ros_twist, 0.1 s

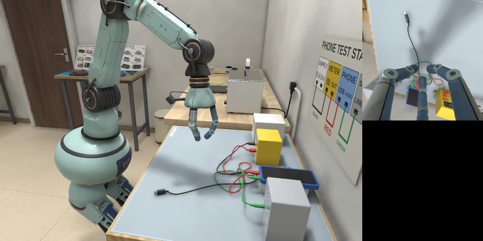R 413 -197 162, 6 -15 -99, 30 94 -13, 21, tips 0 -19 147, 16 9 146, -16 9 147. Base. Camera 510 -870 489, -21 90 -38, 97 22 -2

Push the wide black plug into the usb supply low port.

twist: {linear: {x: -0.036, y: -0.058, z: -0.033}, angular: {x: -0.05, y: 0.77, z: 0.77}}
gripper: {position: 0.022}
thumb: {thumb_x: 0.000, thumb_y: 0.000, thumb_z: 0.000}
index: {index_x: 0.000, index_y: 0.000, index_z: 0.000}
middle: {middle_x: 0.000, middle_y: 0.000, middle_z: 0.000}
cmd_vel: {linear: {x: 0.000, y: 0.000}, angular: {z: 0.00}}
